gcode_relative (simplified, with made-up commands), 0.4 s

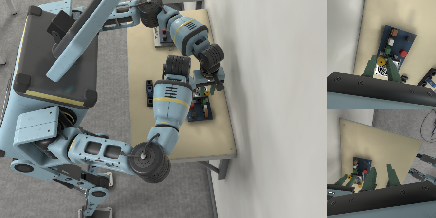R 467 -113 182, 1 0 -100, -89 -45 -1, 29. L 594 23 72, 0 0 -100, -100 -8 0, 28. Base. Camera 386 -881 1272, 2 57 -82, 100 -8 -3

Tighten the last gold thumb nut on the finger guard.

T2 G91 G1 X0.0 Y0.0 Z0.0 A0.0 B0.0 C-2.6 S0.0
